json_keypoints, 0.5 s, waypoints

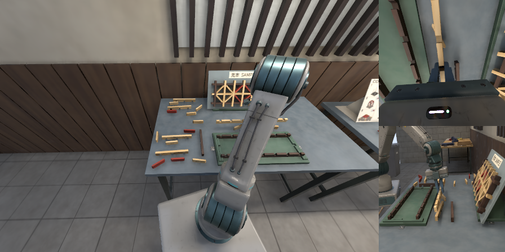R 431 -395 78, 11 -3 -99, 96 -25 12, 11. Base. Camera 0 127 622, 66 -19 -73, -28 -96 0
{"arm": {"points": [417.2, -391.7, 197.0, 415.8, -391.4, 75.9, 446.0, -399.3, 79.7]}, "base": [0.0, 0.0, 0.000]}

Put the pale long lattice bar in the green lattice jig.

{"arm": {"points": [318.9, -361.6, 197.4, 312.9, -360.1, 77.1, 332.7, -365.3, 77.8]}}
